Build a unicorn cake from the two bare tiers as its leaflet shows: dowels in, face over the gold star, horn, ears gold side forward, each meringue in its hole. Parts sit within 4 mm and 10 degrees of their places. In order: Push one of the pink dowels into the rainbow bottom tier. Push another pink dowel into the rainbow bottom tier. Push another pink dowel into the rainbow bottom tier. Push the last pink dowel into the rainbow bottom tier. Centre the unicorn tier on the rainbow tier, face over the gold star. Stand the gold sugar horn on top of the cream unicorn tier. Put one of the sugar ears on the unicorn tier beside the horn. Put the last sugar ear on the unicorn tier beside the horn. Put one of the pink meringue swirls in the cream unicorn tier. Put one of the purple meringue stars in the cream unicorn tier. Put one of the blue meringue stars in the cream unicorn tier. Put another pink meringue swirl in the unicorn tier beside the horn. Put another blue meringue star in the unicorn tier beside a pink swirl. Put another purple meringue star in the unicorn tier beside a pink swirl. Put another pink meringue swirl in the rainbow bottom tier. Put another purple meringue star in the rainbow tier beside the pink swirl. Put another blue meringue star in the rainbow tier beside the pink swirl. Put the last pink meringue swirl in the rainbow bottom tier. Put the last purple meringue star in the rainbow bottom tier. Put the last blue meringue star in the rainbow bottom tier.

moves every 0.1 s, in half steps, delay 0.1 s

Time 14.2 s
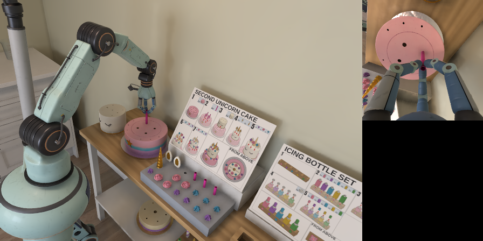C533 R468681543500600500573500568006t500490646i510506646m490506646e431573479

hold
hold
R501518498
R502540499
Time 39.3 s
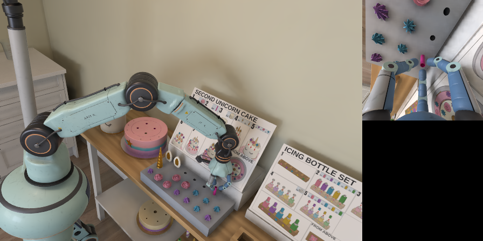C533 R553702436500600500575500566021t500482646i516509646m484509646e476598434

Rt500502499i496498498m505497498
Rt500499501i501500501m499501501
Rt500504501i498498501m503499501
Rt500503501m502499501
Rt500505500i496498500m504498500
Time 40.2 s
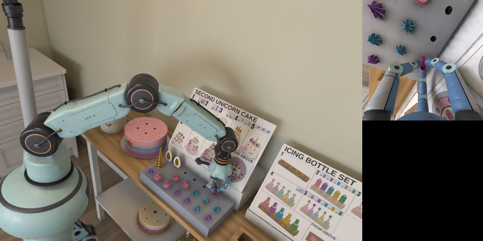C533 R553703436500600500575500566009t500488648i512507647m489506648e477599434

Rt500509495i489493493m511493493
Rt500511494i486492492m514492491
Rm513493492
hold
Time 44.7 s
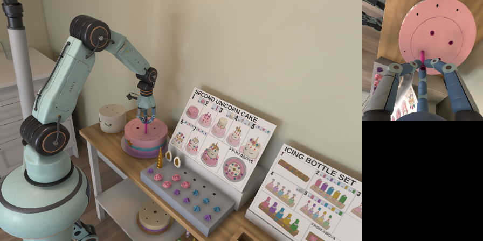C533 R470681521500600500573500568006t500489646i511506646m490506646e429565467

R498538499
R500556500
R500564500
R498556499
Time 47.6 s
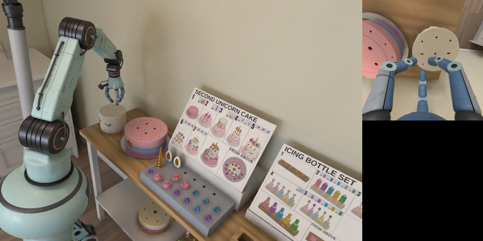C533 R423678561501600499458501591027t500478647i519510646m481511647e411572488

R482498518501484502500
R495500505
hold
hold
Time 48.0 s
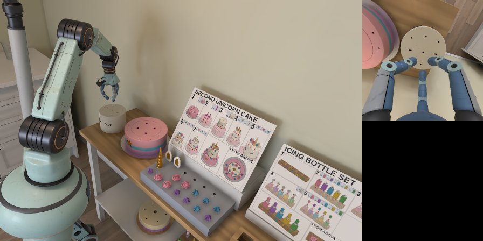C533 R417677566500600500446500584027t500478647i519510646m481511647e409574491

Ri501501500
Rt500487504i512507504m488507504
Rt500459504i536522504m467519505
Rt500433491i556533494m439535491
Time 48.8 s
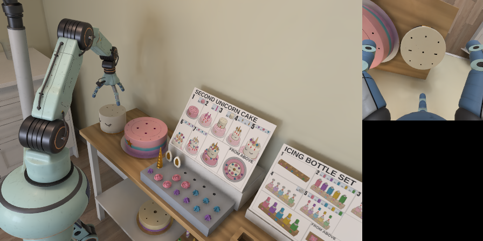C533 R417677566500600500446500584142t500400635i585549637m410552634e409574490

hold
hold
R500528500t500502501i498498502m502499502
R499556502t500512510i489493509m511494509
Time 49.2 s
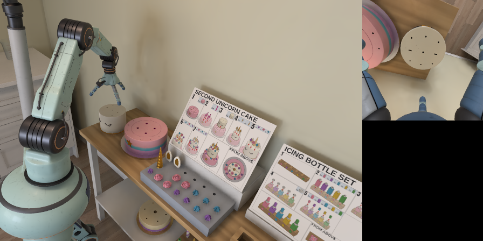C533 R417677566500600500446500584142t500391627i594555629m407554631e409574490

R499578502i489493508
R498586501t500512509i490495507m509495506
R498578499i494497504m505497503
R500560500t500502501i495497503m506497503
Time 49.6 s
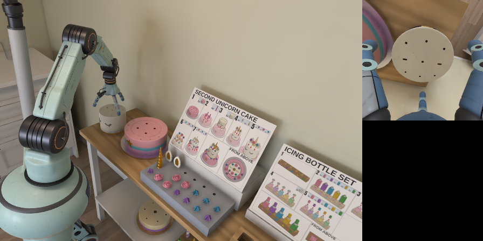C533 R417694567500600499446500584142t500405638i583548638m418547639e410580496

R500534500t500504502i492495505m509495505
Rt500501500i498499501m502499501
Rt500504502i496497502m504497502
Rt500502502i499499501m501499501
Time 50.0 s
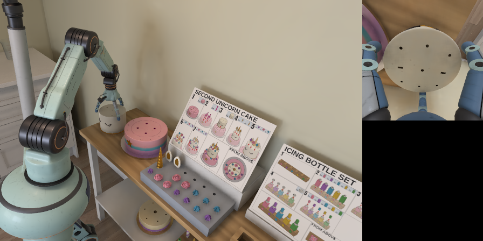C533 R417700567500600500446500584142t500408640i577544642m424544642e410584500

Ri499500501m500500501
Rt500503503m500500501
Rt500505503i499500502m502499502
Rt500505503i498499502m503498502
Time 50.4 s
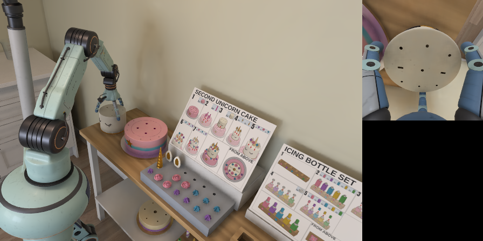C533 R417700567500600500446500584142t500411643i576544643m425543644e410584500

Rt500505503i497498503m504498503
Ri495497503m504498502
Rt500503501i494496502m500500499
Rt500499499i497498501m502499501
Rt500503500i494496502m507496503
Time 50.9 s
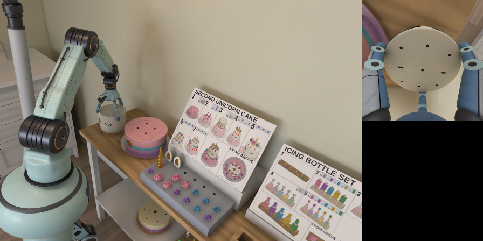C533 R417700567500600500446500584142t500417646i572542646m427542645e410583500

Rt500507502i491494504m513492505
Rt500510503i487493505m515491505
Rm513492505
hold
Ri488493505
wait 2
R492502483500502500500
R483502464500504500500
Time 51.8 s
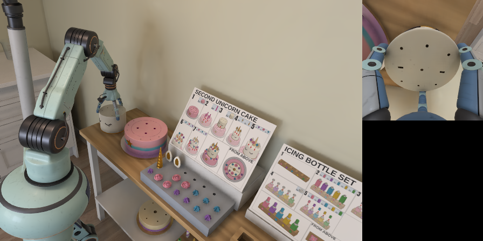C533 R417700567500600500446500584142t500420646i570540647m431540647e410583499

R476500447500508500500
R470500439498508499500i492493503
R472500446499508498500
R478500460501506498500i494494502
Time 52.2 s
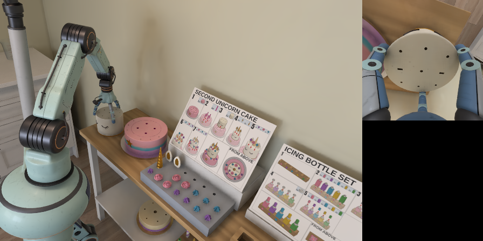C533 R413700558500600500450500587142t500420646i567540648m428541646e409578495

R486500477500504500500
Rt499506502i494497502m514492505
hold
hold
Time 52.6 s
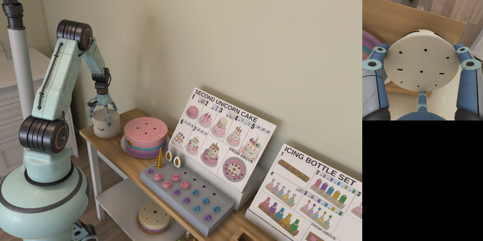C533 R410700552500600500453500588142t500421647i567538648m429540646e407575492

R490500483500502500500
R482500468500504500500t499506502i494498502m513491505
R473500457500508500500t499505502m512491505
R466500451500510500500t499505502
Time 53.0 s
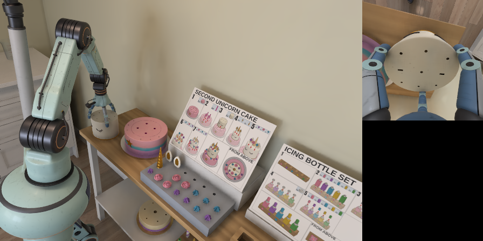C533 R408700549500600500455500589141t500422647i566538648m429540647e406574491

R469500456500508500500t498505502i496498502
R474500466499506502500t498504501i497498501m514491505
R485500481t498505501
Rt498504501
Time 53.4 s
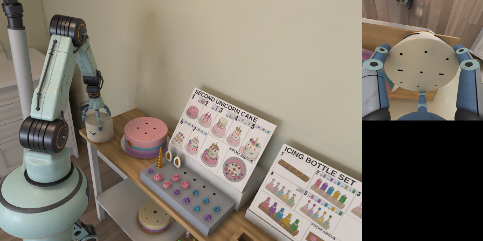C533 R402700541500600500460500592140t500422648i565538649m429540647e404570487

Rt498504502i497499501
R499500498498500499500t498504502
Rt498504502m514492505
Rt498504501
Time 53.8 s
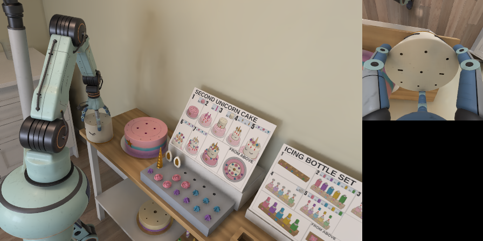C533 R402700540500600500460500592139t500422648i565538649m430539647e404570487

Rt498503501i498499501m510494504
Rt499501500i499500500m503498501
Rt500499500i501500500m499501500
Rt500496499i503502499m497501499
R498500499t500494498i505503498m496502498
Rt500483490i516509490m486508489
Rt500479486i519510487m481512484
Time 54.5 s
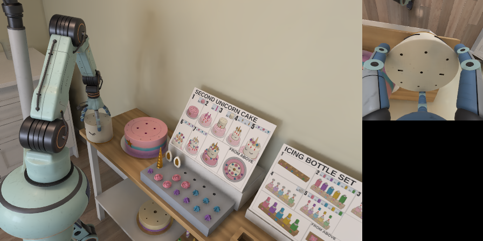C533 R402700540500600500460500592142t500419647i568540648m427541646e404570487

Rt500483488i515508488m487508489
Rt500492494i509505493m495504495
Rt500499499
Rt500501500
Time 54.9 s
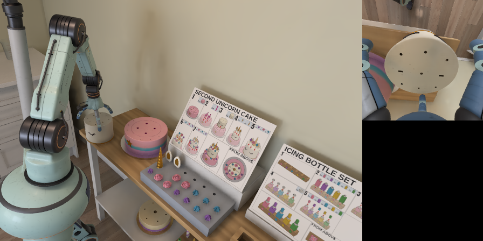C533 R402700540500600500460500592142t500397633i586550635m412550634e404570487

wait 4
R500498500
R500494500
R500478500
R500456500
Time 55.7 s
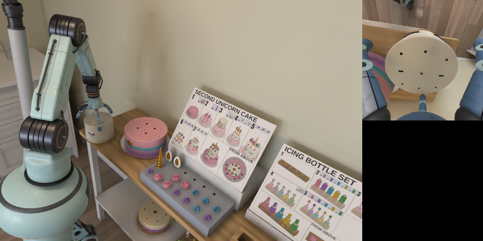C533 R402700540500600500460500592142t500398633i589551634m412551634e404569487

R500424500
R504400499
R527396493
R556406485500498500500
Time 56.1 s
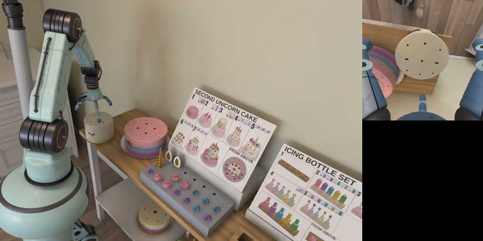C533 R402684540500600500460500592142t500398633i589551634m412551634e403563477

R586436475500496500500
R606468466498496499500
R615494462498496499500
R619508463498496499500
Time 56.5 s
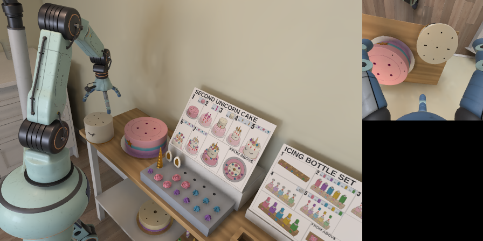C533 R419670535500600500458499591142t500398633i589551634m412551634e408557465

R619514463499496498500
R619514463499496498500
R619514461501496498500
R619512463501496498500
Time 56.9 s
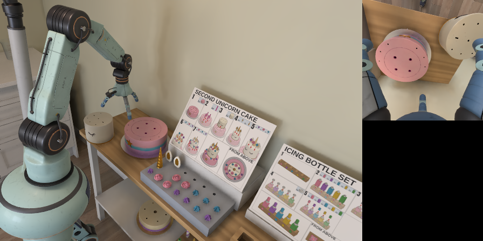C533 R444672527499600500455500589142t500398633i589551634m412551634e416558463

R621512464499496498500
R619514463499496498500
R615514462499496498500
R604514465499496498500
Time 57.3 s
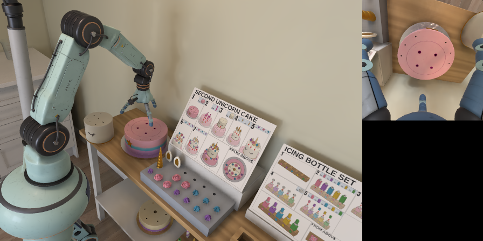C533 R470674518499600500452499588142t500398633i589551634m412551634e427561463

R580514475
R552512486501498498500
R525508493
hold
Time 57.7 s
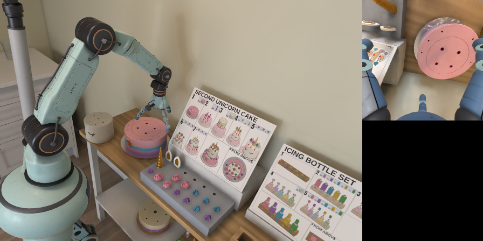C533 R487676513500600500450500586142t500398633i589551634m412551634e435566463

hold
hold
hold
B498501500
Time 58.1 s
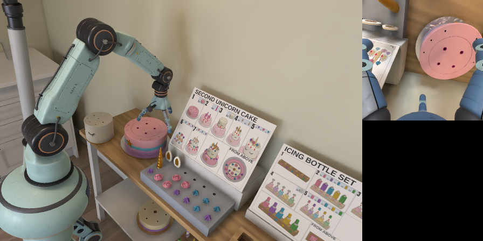C533 R488677512500600500450500586142t500398633i589551634m412551634e436566463

B496504500
B493508499
B489511499
R499500502 B485514499
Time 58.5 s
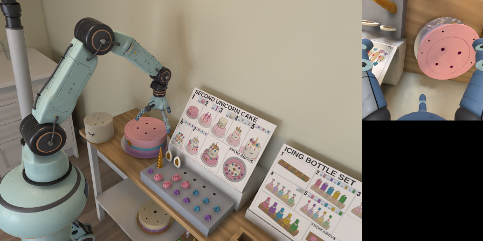C533 R485677513500600500450500586142t500398633i589551634m412551634e433566464

B483517499
B480519499
B478522499
B475525499
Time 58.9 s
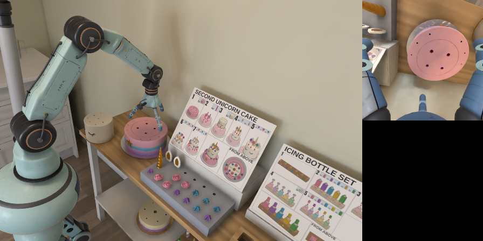C533 R475677517500600500450500587142t500398633i589551634m412551634e424566467

B473527498
B470529498
B468531498
B466534498
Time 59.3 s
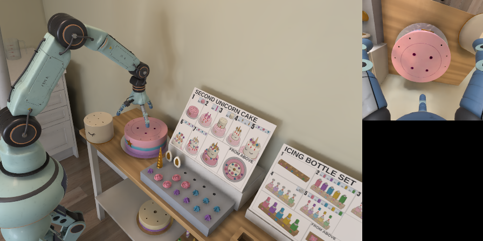C533 R459677522500600500450500587142t500398633i589551634m412551634e409566472

B465535498
B463536498
B462537498
B461539498
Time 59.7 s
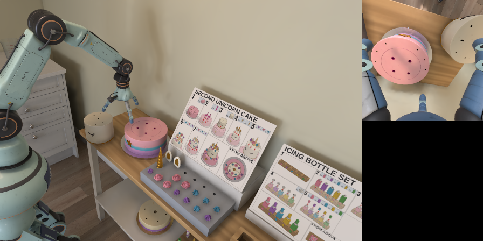C533 R439677529500600500451500587142t500398633i589551634m412551634e389566479

B460539498
B460539497
B459540497
B460540498
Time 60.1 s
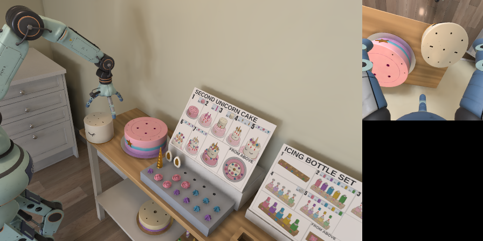C533 R417677536500600500452500588142t500398633i589551634m412551634e366566487

B461539498
B461538498
B461538497
B462537497
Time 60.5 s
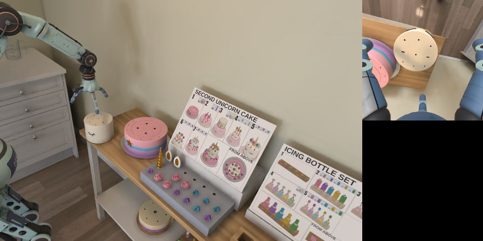C533 R395677544500600500452500588142t500398633i589551634m412551634e344566495

B463536498
B466534498
B467533498
B469531498
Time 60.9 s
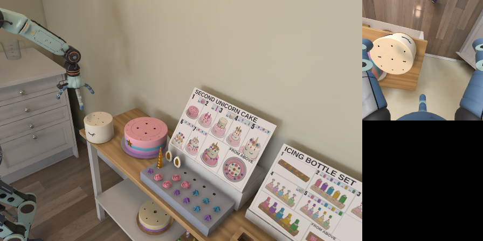C533 R375677551500600500453500588142t500398633i589551634m412551634e323566503

B471528499
B473526499
B476524498
B479522498
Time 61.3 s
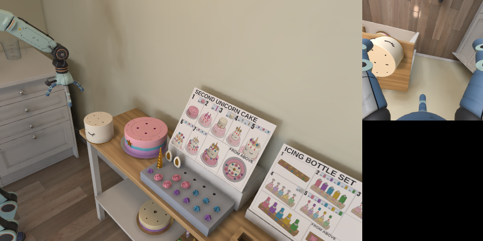C533 R359677557500600500453500588142t500398633i589551634m412551634e307566509

B482519499
B484515500
B487512499
B490509499
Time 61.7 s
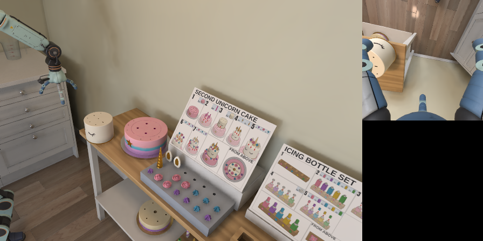C533 R349677561500600500454500589142t500398633i589551634m412551634e296566514

B494506500
B497503500
hold
hold
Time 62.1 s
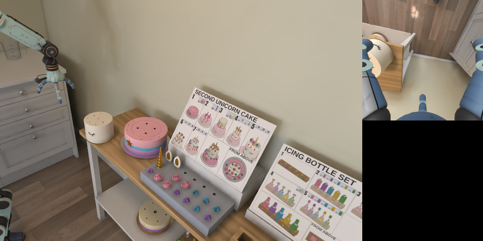C533 R346677562500600500454500589142t500398633i589551634m412551634e292566515

hold
hold
R502500499
R519500493
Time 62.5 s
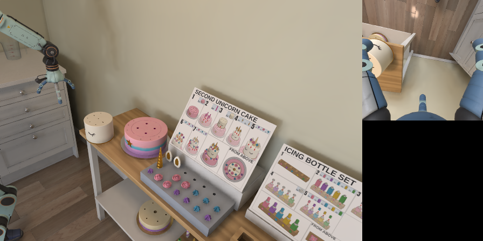C533 R347677562500600500454500589142t500398633i589551634m412551634e292566515

R539500486
R567500478
R588498467
R603498461
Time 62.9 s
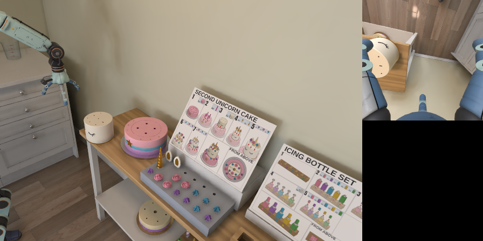C533 R357677558500600500454500589142t500398633i589551634m412551634e296568515

R607500460
R609500461
R609500461
R604500463
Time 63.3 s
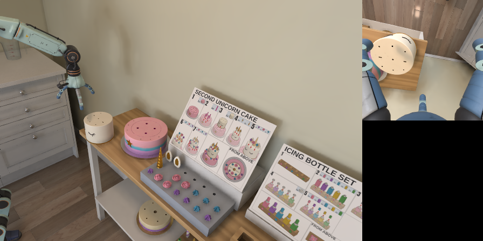C533 R380676549500600500454499589142t500398633i589551634m412551634e309577513

R593500466
R570502474
R547504482
R523504492
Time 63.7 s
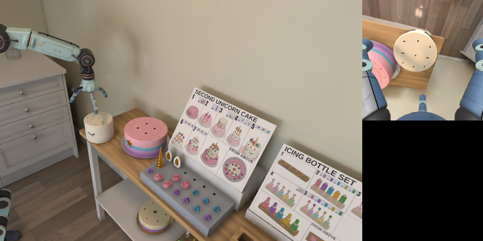C533 R398676543499600500453499589142t500398633i589551634m412551634e320589511

hold
hold
hold
R488502497508502494500t500499499i501500499m498501499
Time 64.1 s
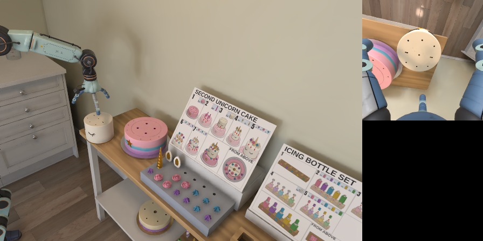C533 R400677542500600500454500589142t500398633i589551634m412551634e322592511

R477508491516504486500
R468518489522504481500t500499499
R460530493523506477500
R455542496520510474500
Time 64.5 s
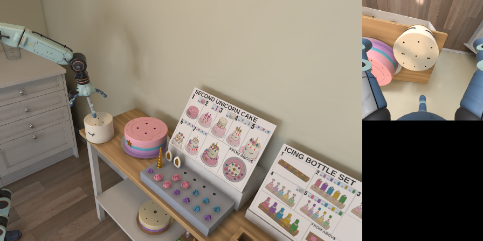C533 R395680541511599513456494589142t500397632i590551633m410552633e316582507

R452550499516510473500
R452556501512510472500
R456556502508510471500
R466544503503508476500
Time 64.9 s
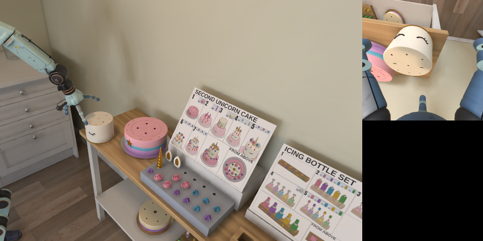C533 R386691541532592522461492592142t500397632i590551633m410552633e308574505

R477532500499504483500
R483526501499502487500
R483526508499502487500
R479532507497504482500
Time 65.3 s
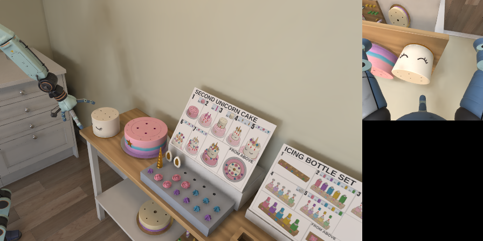C533 R381698542544587520463497593142t500397632i590551633m410552633e307573507

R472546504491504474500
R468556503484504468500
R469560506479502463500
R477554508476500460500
